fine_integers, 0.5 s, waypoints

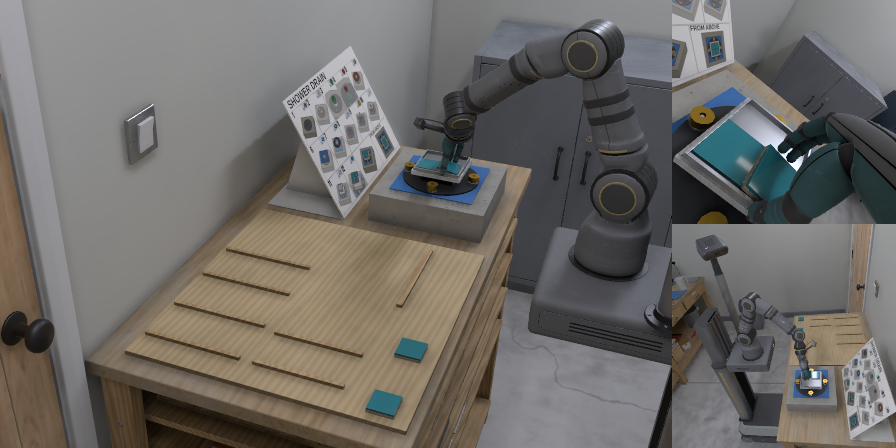R 436 -213 125, 16 -4 -99, -4 -100 3, 54, tips 13 6 104, 18 72 105, 3 72 105. Base. Camera 79 1462 947, 30 -81 -50, -93 -36 2
43590,-21330,12513,30981,-590,2447,5363,1273,604,10422,1761,7231,10534,320,7222,10538,0,0,0

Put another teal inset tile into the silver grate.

44302,-21341,12666,31161,15,3360,5371,1256,539,10458,1755,7224,10537,324,7244,10541,6,1,-4
